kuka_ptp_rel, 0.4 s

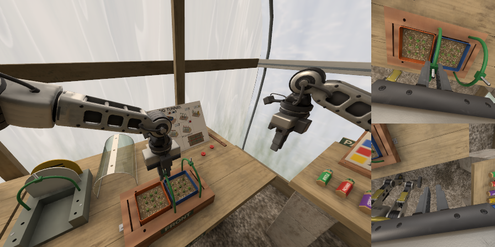R joints 75 71 -55 105 -89 111 12, 399 -370 290, 0 0 -100, 35 -94 0, 14. L joints 111 9 -120 91 -68 64 91, 436 9 182, 0 -1 -100, 35 -94 1, 15. Torso joints 472. Base. Head -10 29. Camera 130 -15 557, 86 -15 -49, -17 -99 0

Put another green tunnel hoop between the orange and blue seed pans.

R: PTP_REL {A1 -0.04, A2 -0.03, A3 -0.04, A4 -0.03, A5 -0.05, A6 -0.05, A7 -0.01}
L: PTP_REL {A1 -0.49, A2 -0.40, A3 -0.81, A4 -0.24, A5 -0.20, A6 -0.95, A7 -0.01}
L: GRIP(0.0)
